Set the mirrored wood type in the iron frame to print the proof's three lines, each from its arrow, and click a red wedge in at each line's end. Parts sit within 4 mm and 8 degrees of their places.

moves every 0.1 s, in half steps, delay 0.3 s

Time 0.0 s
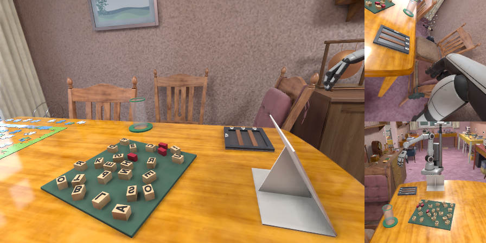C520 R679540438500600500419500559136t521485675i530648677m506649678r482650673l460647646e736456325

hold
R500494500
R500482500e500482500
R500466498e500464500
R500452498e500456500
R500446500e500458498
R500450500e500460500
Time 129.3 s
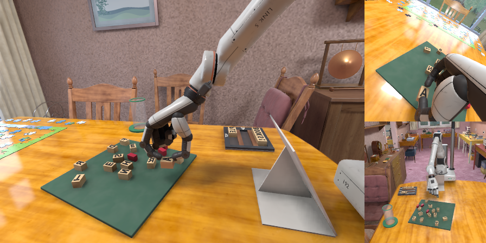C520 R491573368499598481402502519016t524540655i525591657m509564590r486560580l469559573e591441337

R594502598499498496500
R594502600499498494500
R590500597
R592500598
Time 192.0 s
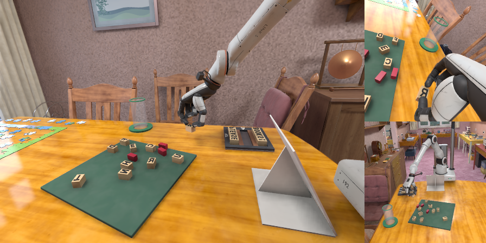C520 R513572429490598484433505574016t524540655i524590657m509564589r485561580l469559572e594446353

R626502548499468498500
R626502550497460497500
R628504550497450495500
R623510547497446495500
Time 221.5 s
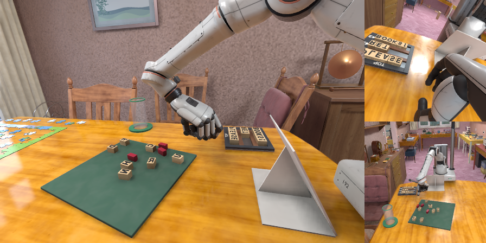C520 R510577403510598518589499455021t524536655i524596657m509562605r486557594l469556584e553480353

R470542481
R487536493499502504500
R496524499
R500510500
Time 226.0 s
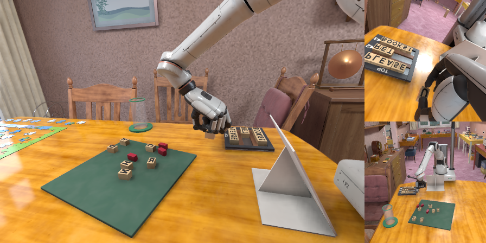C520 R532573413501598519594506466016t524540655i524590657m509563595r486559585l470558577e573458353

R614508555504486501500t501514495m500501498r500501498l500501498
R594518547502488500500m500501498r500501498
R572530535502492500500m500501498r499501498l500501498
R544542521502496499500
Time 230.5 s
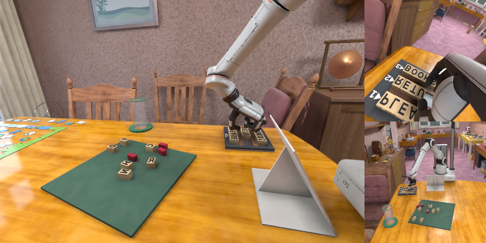C520 R565581433501597524600501491022t524536655i524597657m509561599r486559585l469557577e583452356

R386496443498444500500r500500502l501500502
R386496445496444501500
R385494446496444501500
R383496446498442501500l500500501
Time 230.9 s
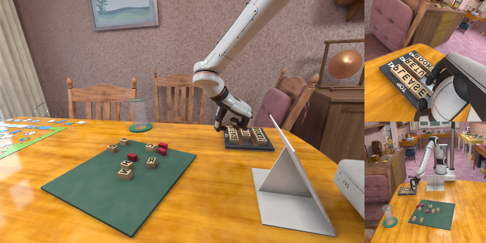C520 R539578420493597521595500533022t524536655i524597657m509562605r486557593l470555584e578450345

R383496446498442501500
R383496446498444501500
R385498446498444501500
R385500446498442500500
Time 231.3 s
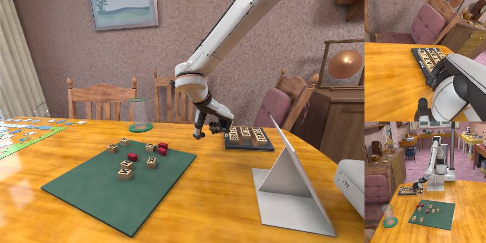C520 R514578408487598515572500569021t524537655i524597657m509562605r486557594l470555585e573450338

R385500446498444500500
R387504449498446501500
R403514457498452501500
R424526466498462501500
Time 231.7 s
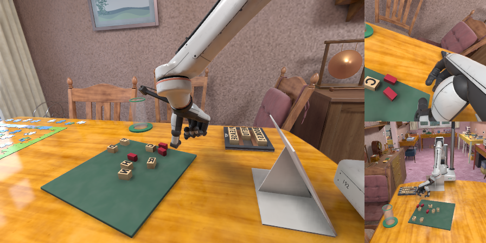C520 R491578397485598508542499591021t524537655i524597657m509562605r486557594l470555585e568453332

R452536478500476502500
R476540490499486504500
R492532498
R500520502
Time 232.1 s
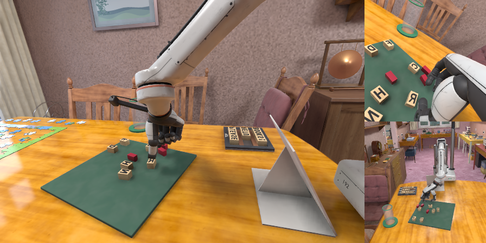C520 R472582387485599502512500599021t524537655i524597657m509562605r486557594l470555585e562458331

R501510502
hold
hold
hold
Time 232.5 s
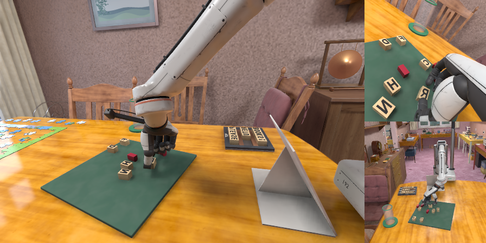C520 R469588386483599501508500600021t524537655i524597657m509562605r486557594l470555585e559460332

R504498499
R505496497500502500500
hold
hold
hold
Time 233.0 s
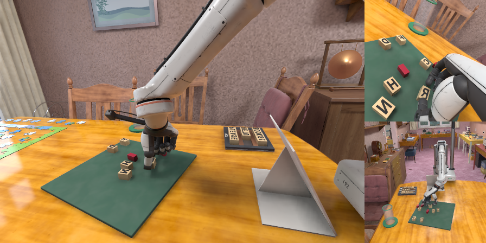C520 R470589386483599501508501600021t524537655i524597657m509562605r486557594l470555585e560460332

Rt500503500i500497500
Rt501505500i501495500
Ri501495500
Ri501495500
Rt500497500i500499500
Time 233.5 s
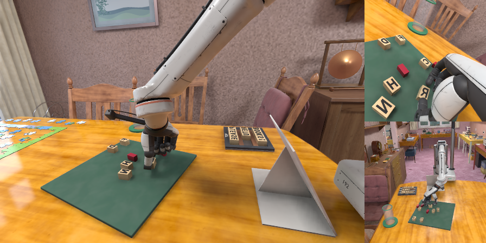C520 R470588386483599501509501600019t524538655i524595657m509562605r486557594l470555585e560460331

R502498500t500503498i501494497m500500498r500500498l500500498
R502488500t501510496i502489495m500500495r500500496l501500496
R504472501t501512496i502489496r500500496l501501496
R505454505500498500500i501488496m500500495r500500496l501501496
R509444512500494500500t501513495i501487495m500500496r500500496l501501496
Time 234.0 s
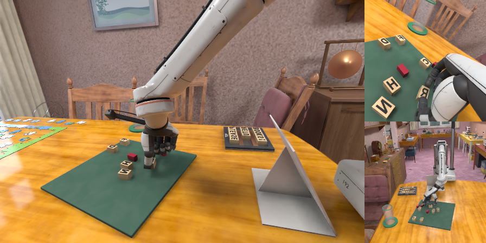C520 R470588386483599501509500600015t524540655i525591656m509562603r486557592l470555583e560460331

R521444534498484500500t501515494m500500496r500500496
R538450556498474501500i502486494m500500496r500501496l500501497
R558466579498464501500t501516494i503485493m500500496r499501496l500501497
R567476590498458501500m500500496l500501497
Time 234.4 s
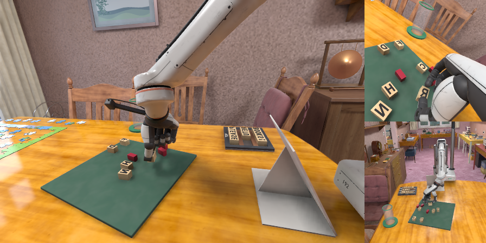C520 R472577389483599500503501600015t524539655i524590657m509562597r486557586l470557578e567454332

R568488586498460501500m500501496r499501497l500501497
R563492572498464501500
R555496554498472501500m500502498r500502498l500501498
R548496540500478500500l500501499
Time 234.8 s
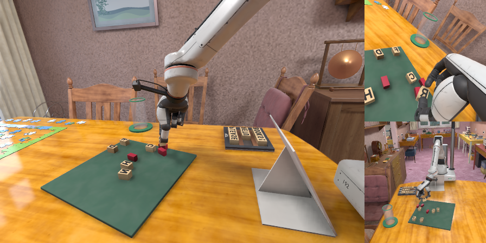C520 R483572405484598494478502597015t524540655i525590657m509562592r486558582l470558574e580447339

R540496530500482500500i502486494m500501499r500502499
R535496525500486500500t501515494r500502499
R532496520500490500500
R531498516500490500500
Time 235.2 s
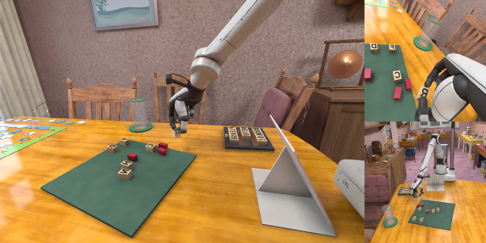C520 R494572415486598489458504591016t524540655i525590657m509564590r486560580l469559572e586445344

R530498513500490500500
R530500511500490500500
R530500511498490500500
R530498511498492500500
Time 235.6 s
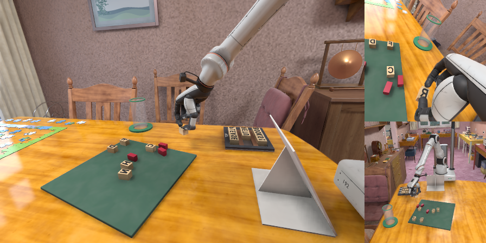C520 R500572420486598488451504587016t524540655i525590657m509564589r486561580l469559572e590444346

R531498509500490500500i502487494
R535500508500488500500
R541500508498488500500
R547500509498488500500
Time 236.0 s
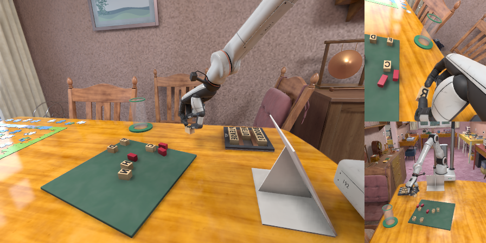C520 R507572422487598486445505583016t524540655i525590657m509564589r486561580l469559572e593444347

R553500508498484500500
R559500510498480500500
R572500509498478500500
R585502507498474500500
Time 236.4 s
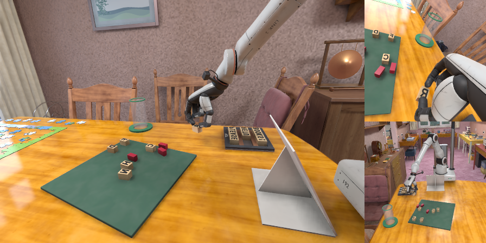C520 R517572425489598484436505576016t524540655i524590657m509564589r486561580l469559572e597443348

R599502507499466498500
R611504507497458497500
R619506507497452497500
R622510506497448497500
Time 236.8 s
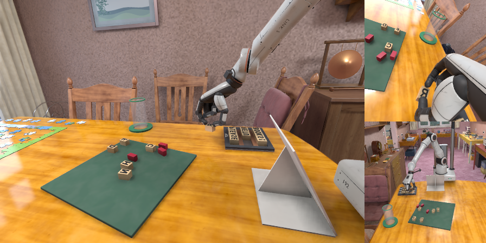C520 R532572426492598482424506565016t524540655i524590657m509564589r486561580l469559572e604442351

R608520503497452497500
R588532502495460495500
R557544501497472495500
R531548501497484495500
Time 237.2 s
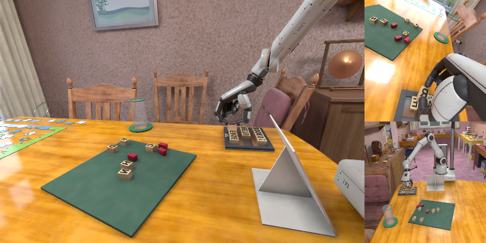C520 R558574428500598481406507534016t524540655i524590657m509564589r486561580l469559572e611445358

R513540499
R503524497500498498500
R501510496
R500502498
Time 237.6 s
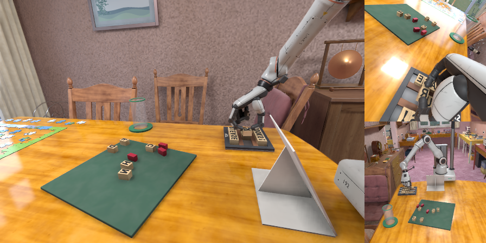C520 R569584429505598479402509517016t524540655i524590657m509564589r486561580l469559572e612450367

hold
hold
hold
hold
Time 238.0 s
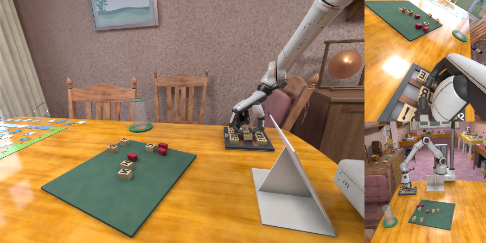C520 R569586429506598480402509517016t524540655i524590657m509564589r486561580l469559572e612450367

R499498496
hold
hold
R499498498
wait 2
R500502498498500500500
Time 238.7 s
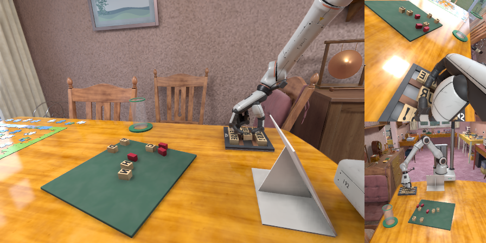C520 R568586428506598480402509517016t524540655i524590657m509564589r486561580l469559572e612450367

R500506502496500501500
R499508504496500501500
R499506504
R498502500500500502500
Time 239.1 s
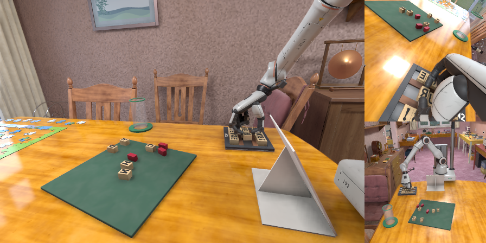C520 R568586428505597478402509517016t524540655i524590657m509564589r486561580l469559572e612451368

R499502498501500506500
R502506499502502509500
R504508499502502511500
R504510501502500511500
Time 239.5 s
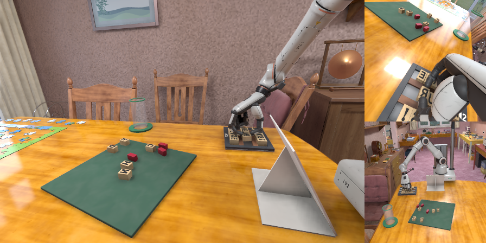C520 R568588429503597477402507517016t524539655i524590657m509564589r486561580l469559572e612452370

R504506501
R502502499501500502500
R500500498
hold
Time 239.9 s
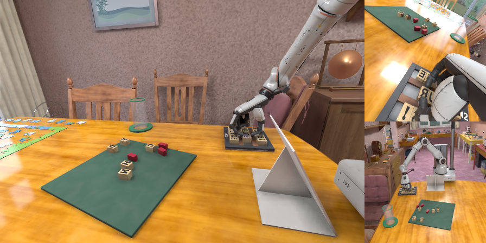C520 R568589430497597478402501517016t524539655i524590657m509564589r486561580l469559572e614454372

Rt501514495i502488495
Rt500506498i501494498
Rt500499500i500501500
hold
Rt500498500i500502500
R500498498t500497500i500503500
Rt499495500i499505500
R499490498i499505500
R499478498t499496500i499503500
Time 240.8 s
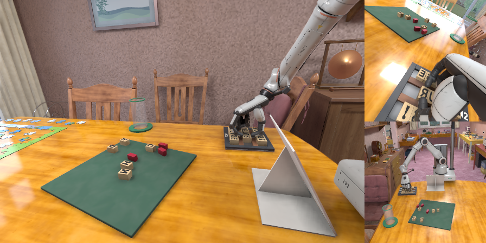C520 R568589430497598478402501517019t524538655i525592657m509564589r486561580l469559572e614454372

R488464491t500500499i500502500m500499505r500498503l501498503
R471456483t500502500m500499508r500496505l500498505
R443460470t501503500m500499508r500496506l501497508
R418470456m500500508r500499508
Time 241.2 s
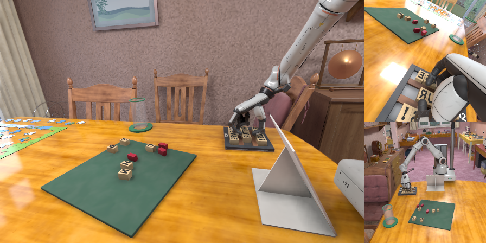C520 R567585429497598478402501518026t523533655i524597657m509564590r486561580l469559573e614452369

R395482447500502500500i500499500m500499507r500500506l500500504
R384490442502502500500m500499506r500501505l501500502
R379494439502502500500r500500503l501500502
R379494437502502500500m500500502r500500503l501500502
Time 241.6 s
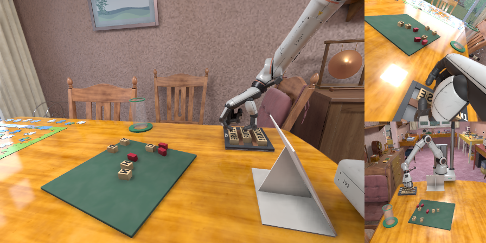C520 R551579421497598478402501518022t524536655i524597657m509562602r486557590l469556581e608447361

R379494437501504502500l500500502
R381496439503504503500
R379496439
R379496439503502503500
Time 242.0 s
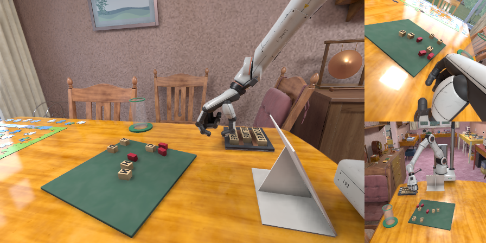C520 R525578408498598479402502520021t524536655i524596657m509562605r486557593l470556583e598445355

R378496441
R379498439501502502500
R380498441501504502500
R379498439
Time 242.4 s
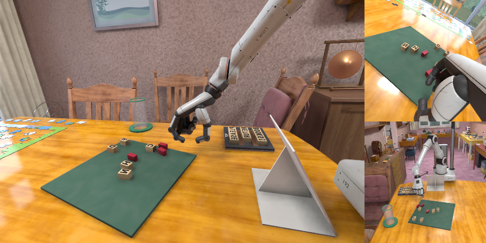C520 R495578393498598481402502521021t524536655i524596657m509562605r486557594l469556584e588447350

R378498441503502505500
R380500441503502505500
R393508448503502503500
R410520456503502503500
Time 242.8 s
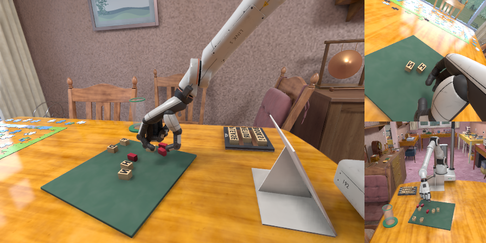C520 R472578381498598481403502522021t524536655i524596657m509562605r486557594l469556584e575452346

R437532469
R463540481501502504500
R485536494
R496528501
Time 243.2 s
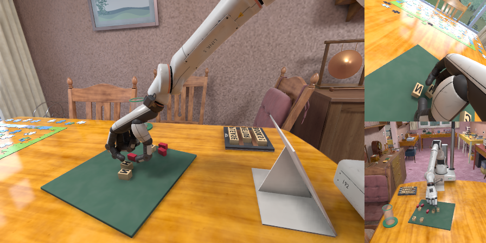C520 R452583371498599483403502523021t524536655i524596657m509562605r486557594l469556584e564460343

R501512502
hold
R501498502
hold
